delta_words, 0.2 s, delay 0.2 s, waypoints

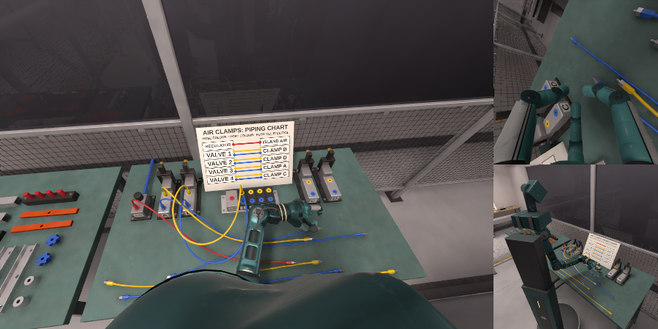R 259 710 322, 77 62 15, -61 78 -11, 26, tips 0 -21 153, 18 11 152, -19 11 153. Base. Head -34 51. Camera 809, 0 78 63, 100 0 0

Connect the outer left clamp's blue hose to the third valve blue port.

R right 2 down 47 near 1 tipaway 0 open 1i501500500m499500500 B500500500
